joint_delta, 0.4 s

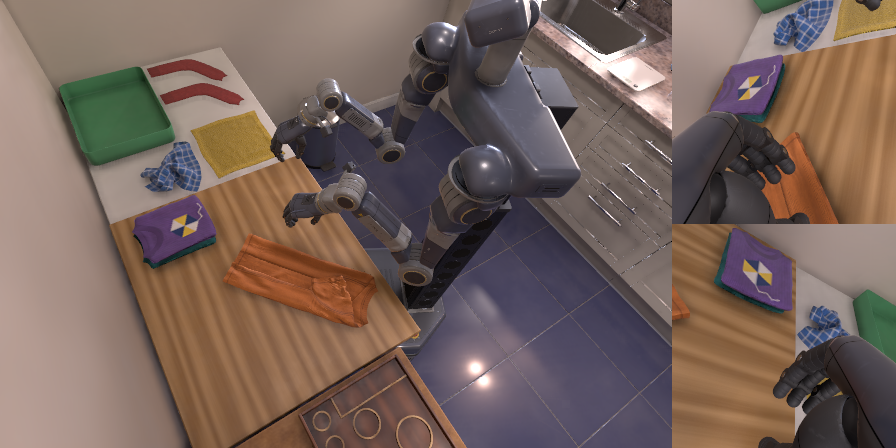R joints -1 13 -2 117 6 -94 -3, 454 -157 983, -1 3 -100, 99 16 -1, 34, tips 14 22 124, 21 71 125, 4 72 125, -13 72 122, -27 74 109. L joints 5 10 -25 120 6 -92 3, 413 68 977, -2 -4 -100, -93 37 0, 34, tips 15 -22 124, 21 -71 126, 4 -71 125, -13 -72 121, -28 -73 109. Torso joints 657. Base. Camera 466 710 1945, -12 -54 -84, -99 7 10

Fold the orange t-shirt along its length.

R412533447413440561636499t500501500i500500500m500500500r500500500l500500500 L575568564377642534340499t500500500i500500500m500500500r500500500l500500500 B500500500
